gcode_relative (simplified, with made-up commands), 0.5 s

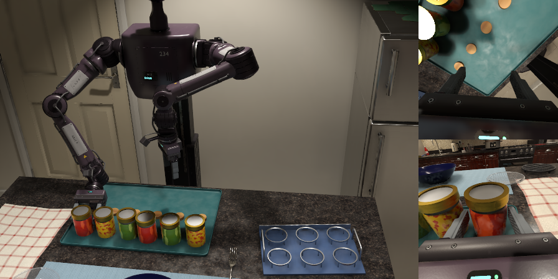R 581 -198 54, 97 9 -21, 9 -100 0, 72. L 427 99 186, 0 1 -100, -84 -55 0, 82. Base. Camera 1780 501 1101, -85 -16 -49, -16 99 -4

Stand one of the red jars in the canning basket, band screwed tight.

T1 G91 G1 X9.5 Y0.4 Z-1.3 A0.0 B0.0 C0.0 S71.1
